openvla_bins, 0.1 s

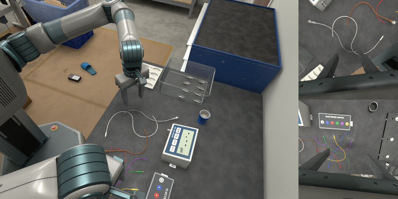R -112 270 482, -5 61 79, -43 70 -57, 128. L -71 -1 818, -4 61 79, -80 45 -39, 69. Camera 760, 5 -61 -79

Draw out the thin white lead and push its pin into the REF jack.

128 128 128 128 128 128 255 118 139 126 127 137 140 116
